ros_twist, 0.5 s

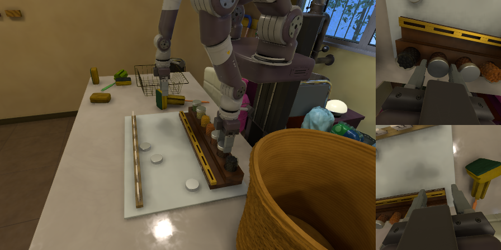R 382 -139 173, 0 0 -100, 0 -100 0, 59. L 217 249 110, 0 0 -100, 0 -100 0, 53. Base. Camera 512 809 582, -22 -81 -54, -97 24 3

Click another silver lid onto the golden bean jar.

right_twist: {linear: {x: 0.000, y: 0.000, z: 0.000}, angular: {x: 0.00, y: 0.00, z: 0.00}}
right_gripper: {position: 0.059}
left_twist: {linear: {x: 0.005, y: -0.003, z: 0.027}, angular: {x: 0.00, y: 0.00, z: 0.00}}
left_gripper: {position: 0.058}
cmd_vel: {linear: {x: 0.000, y: 0.000}, angular: {z: 0.000}}
